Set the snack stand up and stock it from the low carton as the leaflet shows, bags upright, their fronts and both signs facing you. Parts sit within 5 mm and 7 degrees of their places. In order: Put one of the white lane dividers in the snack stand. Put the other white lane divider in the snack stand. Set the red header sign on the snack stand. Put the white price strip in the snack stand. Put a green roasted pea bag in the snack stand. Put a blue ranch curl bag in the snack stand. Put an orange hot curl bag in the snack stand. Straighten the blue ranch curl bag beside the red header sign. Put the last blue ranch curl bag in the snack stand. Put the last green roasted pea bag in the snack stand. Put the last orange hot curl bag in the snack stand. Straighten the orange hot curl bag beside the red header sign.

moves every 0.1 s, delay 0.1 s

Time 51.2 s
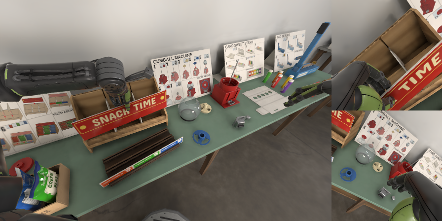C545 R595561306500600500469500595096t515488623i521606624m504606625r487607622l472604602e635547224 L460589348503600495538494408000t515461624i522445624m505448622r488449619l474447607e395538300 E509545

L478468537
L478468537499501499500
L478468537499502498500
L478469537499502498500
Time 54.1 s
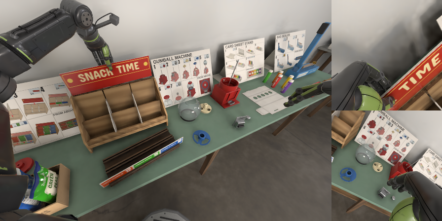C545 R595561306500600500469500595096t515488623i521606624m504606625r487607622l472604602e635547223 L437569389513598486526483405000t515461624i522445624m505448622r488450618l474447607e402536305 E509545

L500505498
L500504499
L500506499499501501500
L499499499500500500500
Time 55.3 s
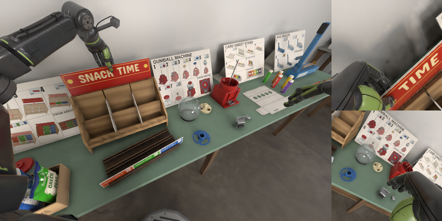C545 R595561306500600500469500595096t515488623i521606624m504606625r487607622l472604602e635547224 L437570389513598487526484405000t515460624i522444624m505448621r488450618l474447607e402536305 E509545

L500492500
L499492500
L499494499
L499496499
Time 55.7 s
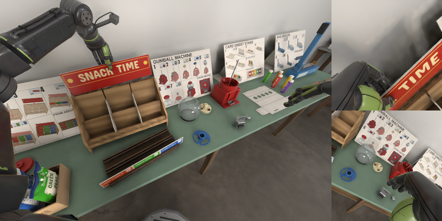C545 R595561306500600500469500595096t515488623i521606624m504606625r487607622l472604602e635547223 L437567389513598487526484405000t515460624i522444624m505448622r488450618l474447607e403535305 E509545

hold
hold
hold
L500499499500501501500
L500500499
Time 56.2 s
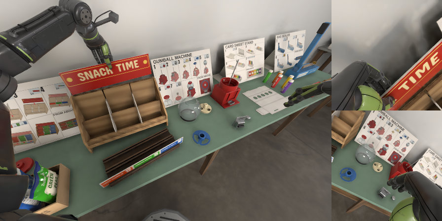C545 R595561306500600500469500595096t515488623i521606624m504606625r487607622l472604602e635547223 L437567389513598487526484405000t515460624i522444624m505448622r488450618l474447607e403535305 E509545

L499502499
L499503498500501500500
L499504498
L500505498
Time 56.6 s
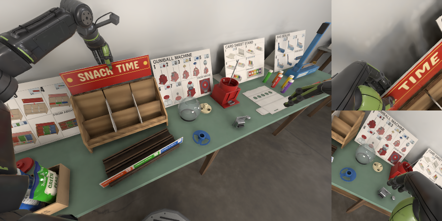C545 R595561306500600500469500595096t515488623i521606624m504606625r487607622l472604602e635547223 L437568389512598486524484404000t515460624i522444624m505448622r488450618l474447607e403536305 E509545

L500505498
L500504498
L500504498
L501504499499500501500
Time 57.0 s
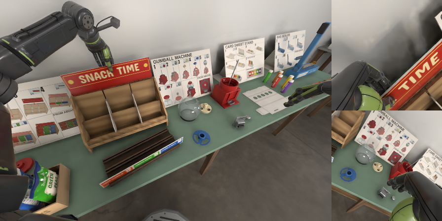C545 R595561306500600500469500595096t515488623i521606624m504606625r487607622l472604602e635547223 L437571389512598486524484404000t515460624i522444624m505448622r488450618l474447607e402537305 E509545

L500504499
L500505499
L500505499
L500504499500501501500
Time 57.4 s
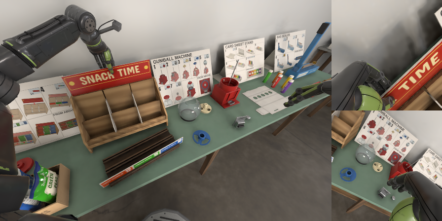C545 R595561306500600500469500595096t515488623i521606624m504606625r487607622l472604602e635547223 L438573389511598485524483404000t515460624i522444624m505448622r488450618l474447607e402538305 E509545

L500504499
L501504499
L500504499
L500504498
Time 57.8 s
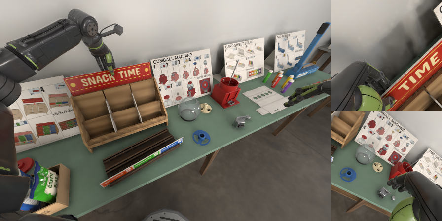C545 R595561306500600500469500595096t515488623i521606624m504606625r487607622l472604602e635547223 L438576389510598485523483404000t515460624i522444624m505448622r488450618l474447607e402539306 E509545

L500505498
L500504498
L499503498
L499502499
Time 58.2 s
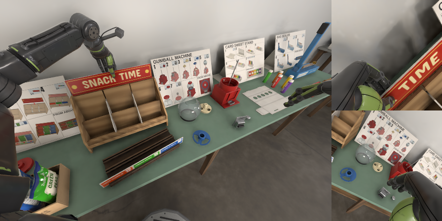C545 R595561306500600500469500595096t515488623i521606624m504606625r487607622l472604602e635547223 L438578389510598485523483404000t515460624i522444624m505448622r488450618l474447607e402540306 E509545

hold
hold
L500500498t500490496i500503499m500504498
Lt500496499i500501500m500502500
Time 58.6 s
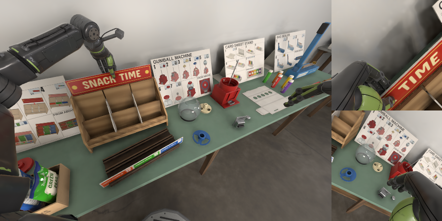C545 R595561306500600500469500595096t515488623i521606624m504606625r487607622l472604602e635547224 L438578389510598485523483404000t515460624i522444624m505448622r488450618l474447607e402540306 E509545

Lt500501500i500499500m500499500r500499500l500499500
Lt500503500i500497500m500497500r500497500l500497500
Lt500505500i500495500m500495500r500494500l499495500
Lt500518500i501483501m500486502r499482502l498482502
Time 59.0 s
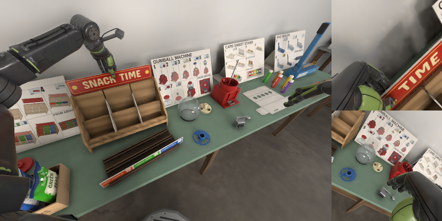C545 R595561306500600500469500595096t515488623i521606624m504606625r487607622l472604602e635547224 L438579389510598485523483404003t516463624i523442624m505446622r488448618l474445607e402540306 E509545

Lt500518500i499484501m500481503r499483503l499483502
L499498499t499513500l500486502
Li498496500m499492501r500491502l500492500
Lm499497501r500494501l499495500
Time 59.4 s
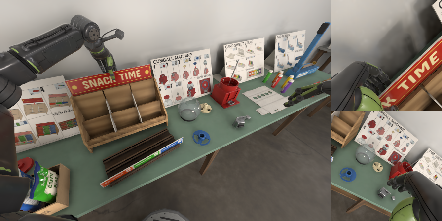C545 R595561306500600500469500595096t515488623i521606624m504606625r487607622l472604602e635547224 L438579389510598485523483404036t515479624i522427625m505429624r488431621l473428609e402540305 E509545

Lt500501500
hold
Ll500499500
hold
L499498499
L499494500
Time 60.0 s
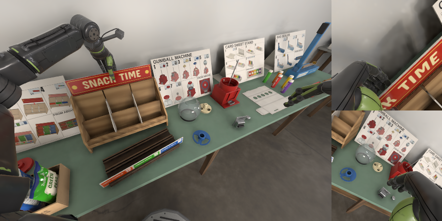C545 R595561306500600500469500595096t515488623i521606624m504606625r487607622l472604602e635547223 L438578389510598485523483404040t515481624i521426625m504426625r488426622l472423609e402540305 E509545

L499490500
L499482501
L498476501e508486503
L498472502
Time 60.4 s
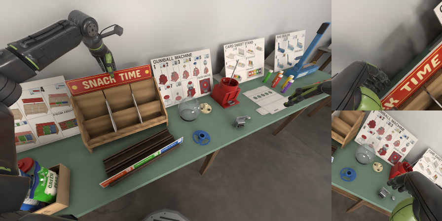C545 R595561306500600500469500595096t515488623i521606624m504606625r487607622l472604602e635547223 L438573389510598485523483404040t515481624i521426625m504426625r488426622l472423609e404537306 E509545

L498471502
L498477501
L498484500
L499491499
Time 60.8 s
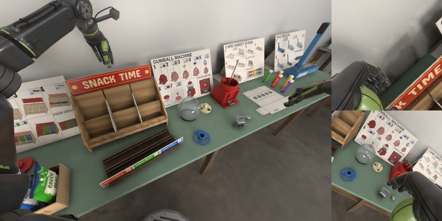C545 R595561306500600500469500595096t515488623i521606624m504606625r487607622l472604602e635547224 L437563391510598485524483404040t515481624i521426625m504426625r488426622l472423609e406533307 E509545

hold
hold
hold
B500499502
B501497510
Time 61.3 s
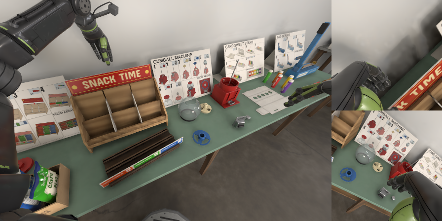C545 R595561306500600500469500595096t515488623i521606624m504606625r487607622l472604602e635547224 L437561391510598485524483404040t515481624i521426625m504426625r488426622l472423609e407532307 E509545

B502494522
B503490535
B504487545
B506484555
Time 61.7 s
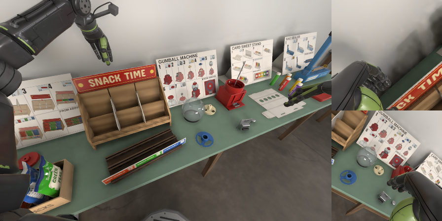C545 R595561306500600500469500595096t515488623i521606624m504606625r487607622l472604602e636547224 L437561391510598485524483404040t515481624i521426625m504426625r488426622l472423609e407532307 E509545

B507481564
B507479570
B507479574
B508478577
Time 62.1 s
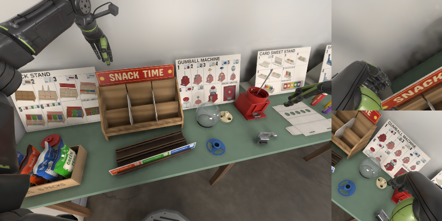C545 R595561306500600500469500595096t515488623i521606624m504606625r487607622l472604602e636547228 L437561391510598485524483404040t515481624i521426625m504426625r488426622l472423609e406532304 E509545

B508478578
B508478576
B507479572
B507481567
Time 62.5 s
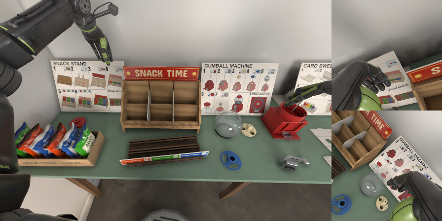C545 R595561306500600500469500595096t515488623i521606624m504606625r487607622l472604602e635547224 L437561391510598485524483404040t515481624i521426625m504426625r488426622l472423609e407532307 E509545

B506483559
B505485550
B504489540
B503492528
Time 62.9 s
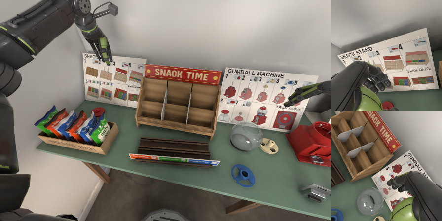C545 R595561306500600500469500595096t515488623i521606624m504606625r487607622l472604602e635547223 L437561391510598485524483404040t515481624i521426625m504426625r488426622l472423609e406532307 E509545

B501496515
hold
hold
hold
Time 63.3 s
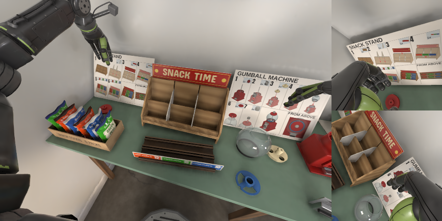C545 R595561306500600500469500595096t515488623i521606624m504606625r487607622l472604602e635547223 L437561390510598485524483404040t515481624i521426625m504426625r488426622l472423609e406532307 E509545

hold
hold
L503501496
L507504491501501500500
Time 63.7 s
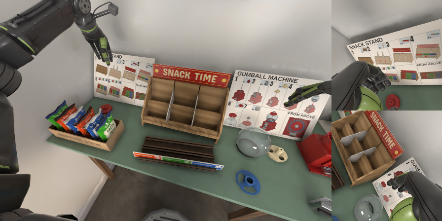C545 R595561306500600500469500595096t515488623i521606624m504606625r487607622l472604602e635547224 L437561391510598485524483404040t515481624i521426625m504426625r488426622l472423609e406532307 E509545

L512509484501503500500
L517513478501504500500
L523518472502505501500
L529522468502506501500
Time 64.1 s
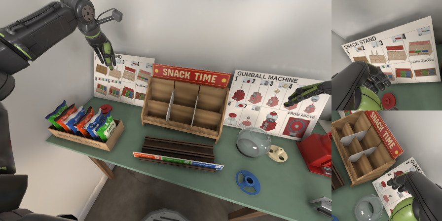C545 R595561306500600500469500595096t515488623i521606624m504606625r487607622l472604602e635547224 L443566383509599486519485403040t515481624i521426625m504426625r488425622l472423609e401535304 E509545

L532523465501507500500
L532524464501507500500e492506495
L532524464502506500500
L532524464502506500500
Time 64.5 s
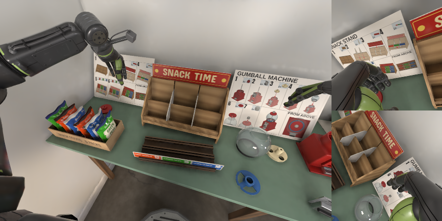C545 R595561306500600500469500595096t515488623i521606624m504606625r487607622l472604602e635547224 L456576371507599488511488401040t515481624i521426625m504426625r488425622l472423609e397538302 E509545

L532524464502507501500
L532524464502507501500
L533524464501507500500
L533525464501507500500e512504510
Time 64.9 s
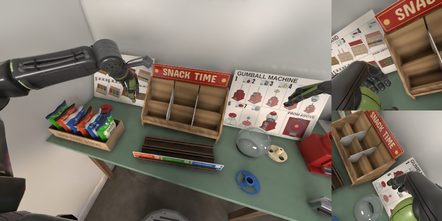C545 R595561306500600500469500595096t515488623i521606624m504606625r487607622l472604602e635547224 L470586356504600492501492400040t515481624i521426625m504426625r488425622l472423609e397541302 E509545

L532525464502507501500
L532524464502507501500
L532524464502506500500
L532524464502506500500
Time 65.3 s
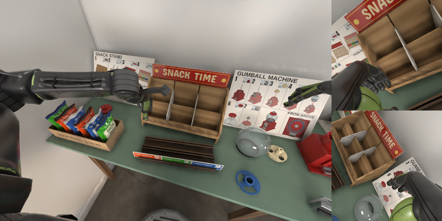C545 R595561306500600500469500595096t515488623i521606624m504606625r487607622l472604602e635547224 L484598341502600494491494401040t515481624i521426625m504426625r488425622l472423609e403544308 E509545

L531525464502507500500e532509517
L531525464502507501500e535510518
L531524465502507501500
L531522466502506500500
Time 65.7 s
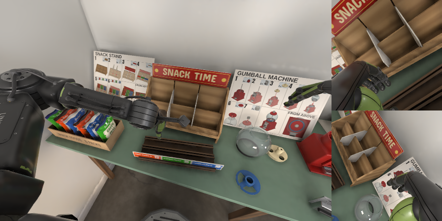C545 R595561306500600500469500595096t515488623i521606624m504606625r487607622l472604602e635547224 L498608326501600497481497402040t515481624i521426625m504426625r488425622l472423609e417548315 E509545

L526520470501505500500
L520515476501504500500
L513511483501503500500
L508507489501502500500
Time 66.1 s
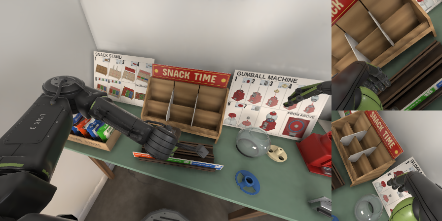C545 R595561306500600500469500595096t515488623i521606624m504606625r487607622l472604602e635547224 L510618312500600500473500404040t515481624i521426625m504426625r488425622l472423609e435557321 E509545

L503502495500501500500
L500500498
hold
hold
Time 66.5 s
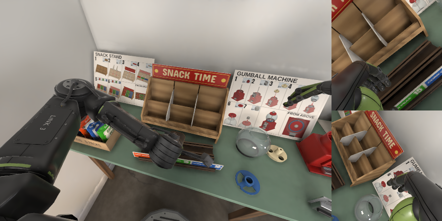C545 R595561306500600500469500595096t515488623i521606624m504606625r487607622l472604602e635547224 L512620311500600500472500404040t515481624i521426625m504426625r488425622l472423609e437558321 E509545

L500502499t500495500i500505500m500505500r500505500l500505500
L501506498499500500500e505501500
L501514497498500501500i500505500m500505500r500505500l500505500
L501519498t500496500i500505500m500505500r500505500l500505500
L501521498499500500500i500505500m500505500r500505500l500505500
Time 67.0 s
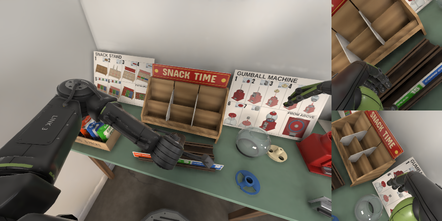C545 R595561306500600500469500595096t515488623i521606624m504606625r487607622l472604602e635547224 L513623310499600498472498404031t515476624i521431625m504430625r488430622l472428609e438559321 E509545

L500519498t500497500i500505500m500505500r500505500l500505500
L499514499t500497500i500505500m500505500r500505500l500505500
L498508499t500496500i500505500m500505500r500505500l500505500
Lt500496500i500505500m500505500r500505500l500505500
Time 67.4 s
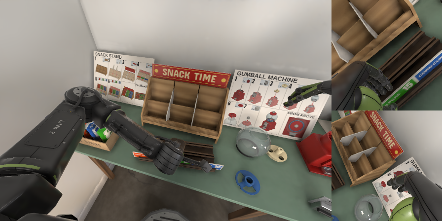C545 R595561306500600500469500595096t515488623i521606624m504606625r487607622l472604602e635547224 L513631310499600497472497404020t515473624i521437625m504437626r488437622l472434609e439565320 E509545

L499500499t500496500i500505500m500505500r500505500l500505500
Lt500496500i500505500m500506500r500505500l500505500
Lt500496500i500505500m500506500r500505500l500505500
Lt500496500i500505500m500506500r500505500l500505500
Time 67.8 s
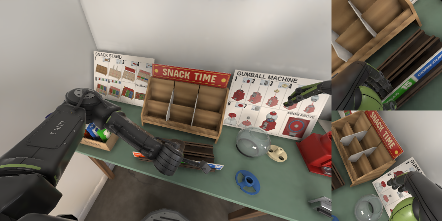C545 R595561306500600500469500595096t515488623i521606624m504606625r487607622l472604602e635547224 L513632310499600497472497404011t515469624i521442626m504443626r488442622l472440609e439565320 E509545

Lt500496500i500506500m500505500r500505500l500505500
Lt500496500r500504500l500504500
Lt500496500
Lt500497499i500504498m500502499r500505500l500505500
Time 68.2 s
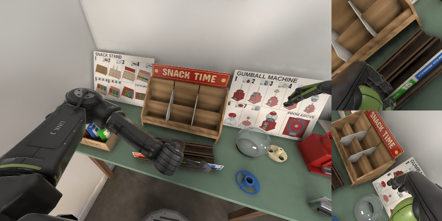C545 R595561306500600500469500595096t515488623i521606624m504606625r487607622l472604602e635547224 L513632310499600497472497404001t515464624i521448626m504449626r487449622l472446609e439565320 E509545

Lt501491497i499507497m500503498
Lt501485494i499510496m500505497
Lt501483494i499510496
Li499511496r501503498
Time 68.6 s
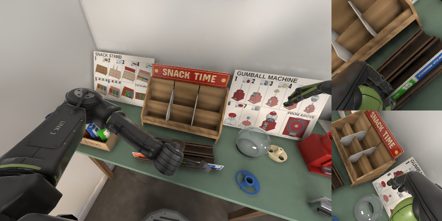C545 R595561306500600500469500595096t515488623i521606624m504606625r487607622l472604602e635547224 L513632310499600497472497404000t515463624i521448626m503450625r487452622l472451609e439565320 E509545

L499497499
L499494499
L499490503m501504498r500502499e500491501
L500487507e497488502
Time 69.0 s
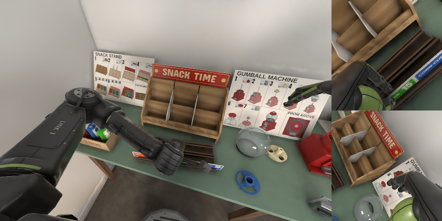C545 R595561306500600500469500595096t515488623i521606624m504606625r487607622l472604602e635547224 L513631310499600497472497404000t516463624i521449626m503450625r488453621l472451609e439565320 E509545

L501483515499501500500e493485501
L502481523497502501500e488483501
L502480533497503501500e486481500
L503481540496504500500e487481499
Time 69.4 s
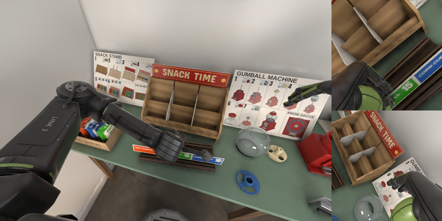C545 R595561306500600500469500595096t515488623i521606624m504606625r487607622l472604602e635547224 L514625316499600495471495405000t516463624i521449626m504450625r487453622l473451609e436559321 E509545

L504480545496504500500
L505480547496504500500
L505482546496504500500
L504483544497503500500
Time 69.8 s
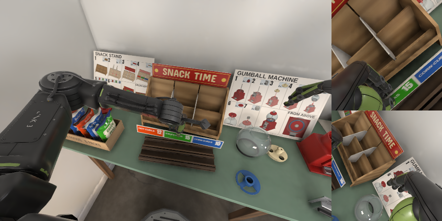C545 R595560306500600500469500595096t515488623i521606624m504606625r487607622l472604602e635547224 L516616335497599489465489407000t516463624i521449626m504450625r487453622l473451609e432551320 E509545

L503485536497503501500
L502488528498502500500e507494501
L501492519499502500500
L500494512
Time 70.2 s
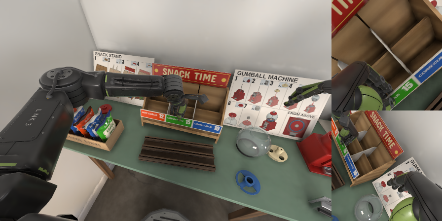C545 R595561306500600500469500595096t515488623i521606624m504606625r487607622l472604602e635547224 L518610352496599484461483409000t516462624i521449626m504450625r487453622l473451609e435549320 E509545

L500497505
L499498501
hold
hold
